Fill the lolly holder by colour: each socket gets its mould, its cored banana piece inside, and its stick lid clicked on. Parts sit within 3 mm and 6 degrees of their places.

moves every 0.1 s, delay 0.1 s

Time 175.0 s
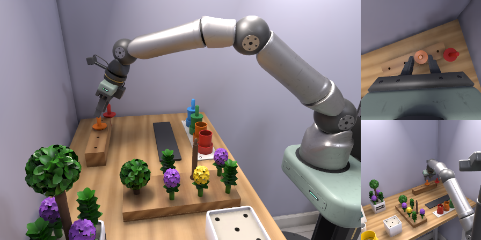C525 R431590445454589504509500600037e544522423

R496519500
R497513500
R499506500
hold
hold
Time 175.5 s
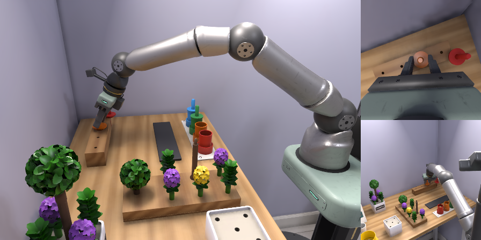C525 R429598445454589504509500600037e542525423

R500500499500500500463
hold
R500500500
hold
hold
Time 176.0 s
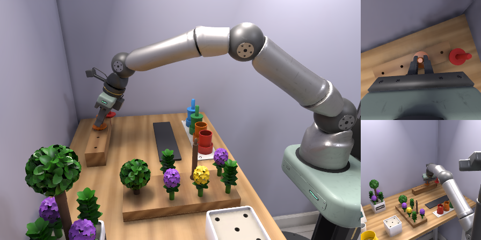C525 R429598445454589504509500600014e542525423

hold
R500488500
R500476500
R502466500
R505462500
R518465499
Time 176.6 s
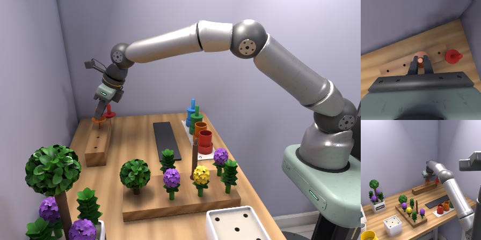C525 R430586445454589504509500600014e545521423

R531475499500501500500
R542484500
R548492500
R550497499500501500500
R550500499
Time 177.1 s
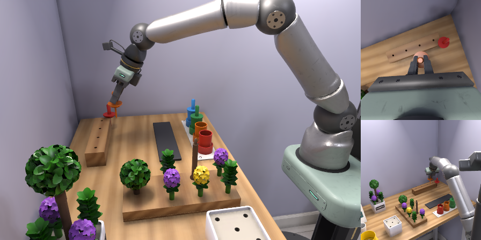C525 R453576445453588505511500599014e565501421

R550501499500501499500
R550501499
R550501499500501499500
R550500500500502499500
R550500500
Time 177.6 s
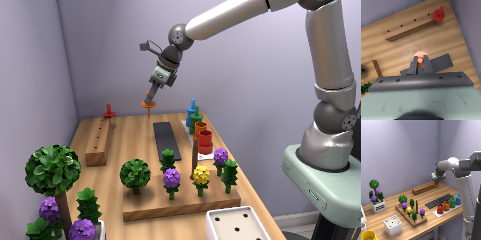C525 R478576444454589505512500599014e589489423

R550501499500501499500
R550501499
R549501499500501499500
R545503500
R540504500500501499500
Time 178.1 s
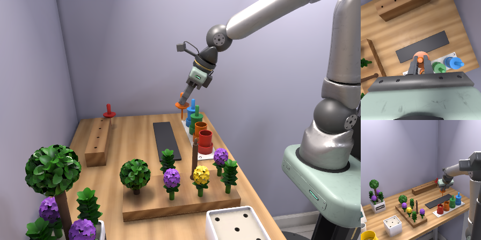C525 R506577444454589506514500599014e615484431

R529505499
R517506499
R507504500
R502501500
hold
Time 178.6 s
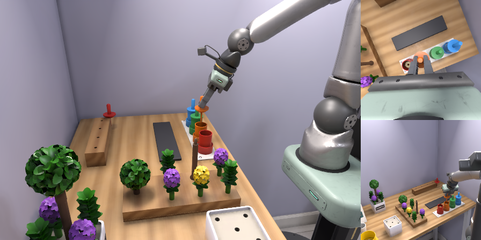C525 R517579444455589507515500599014e623484434

hold
R500508499
R501517499
R500520499
R500518500
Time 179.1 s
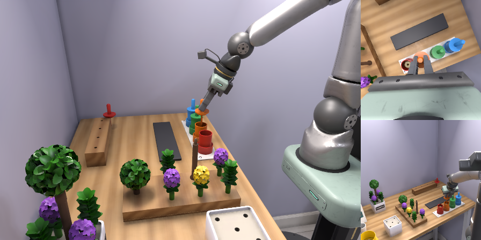C525 R517584443455589507515500599014e619484432

R499518501
R499517503
R500515502
R500513500
R499512499
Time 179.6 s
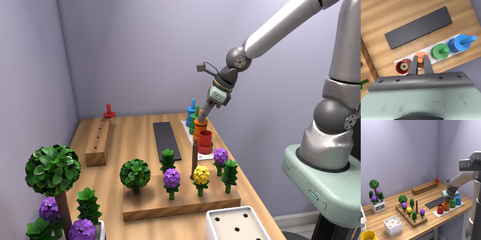C525 R517593444455589507515500599014e612484430

R498512499
R498514499
R499513499
R501507499
R502500499
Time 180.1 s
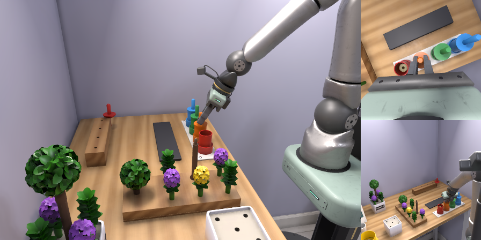C525 R516594444454588507515500599014e612484430

R502496499
R501493500
R501494500
hold
hold
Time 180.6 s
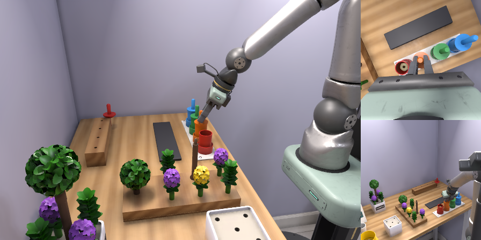C525 R517592444455589507515500599014e614484430

R500503500
R500506500
R500505500
R501502500500500500516
R501501500
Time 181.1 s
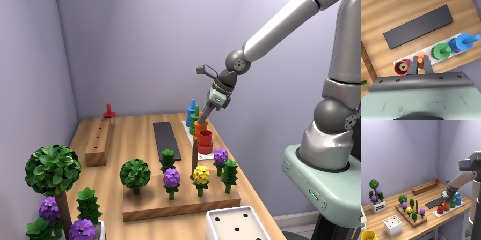C525 R517594444455589507515500599014e612484430

hold
hold
R500499500
R500489499
R499478500
R498468501
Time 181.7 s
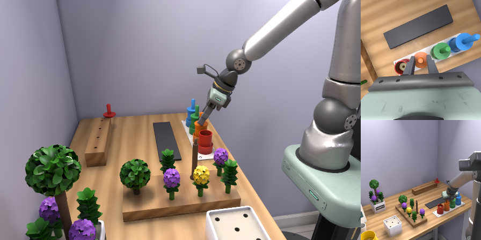C525 R517591444455589507515500599030e616484431

R494465502500501500507
R482470506
R468480510
R458491513500501500500
R455497514
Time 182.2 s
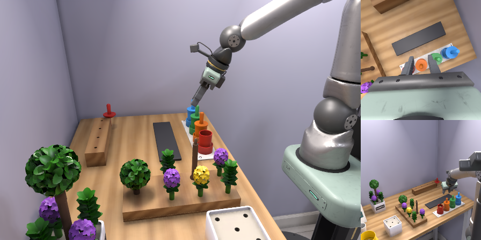C525 R504576448455589507517500599037e611484429

R453502515499501500500e449509481
R453504515
R453504515500501501500
R454505516500502501500
R454505515
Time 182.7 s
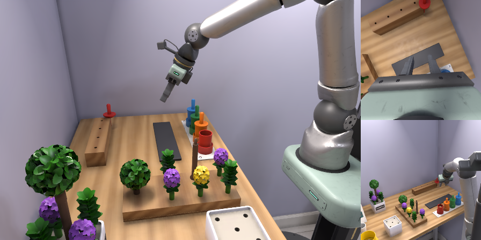C525 R481577456455589507518501598037e583492422

R453505515500501501500
R454505515
R454505515500501500500
R454505515499502500500
R454506515
